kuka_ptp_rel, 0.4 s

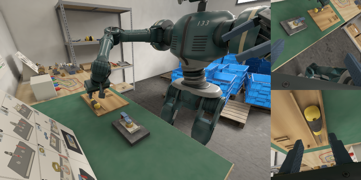R joints 93 24 -116 79 -103 97 -33, 523 -257 100, -1 -60 -80, 100 -2 1, 46. L joints 8 55 40 140 -61 92 13, 284 230 350, 34 -77 -55, -75 -57 34, 110. Torso joints 459. Base. Camera 716 337 388, -56 -72 -42, -78 63 -3

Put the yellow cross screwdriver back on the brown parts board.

R: PTP_REL {A1 3.78, A2 -0.63, A3 2.12, A4 1.11, A5 2.62, A6 4.17, A7 -0.58}
